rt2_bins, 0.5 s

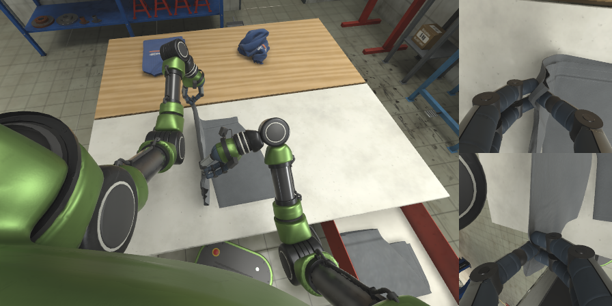R 317 178 1092, -34 47 -81, 47 -66 -58, 0, tips 0 -5 145, 12 3 148, -12 4 147. L 654 407 992, -11 18 -98, 53 -82 -21, 0, tips 0 7 146, 12 -5 147, -12 -5 147. Base. Head 20 60. Camera 97 25 1664, 47 17 -87, 34 -94 0

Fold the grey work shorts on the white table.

0 123 136 132 130 128 127 255 128 128 128 128 128 128 128 128 128 128 128 128 126 128 128 254 128 128 128 128 128 128 128 128 128 128 128 128 128 128
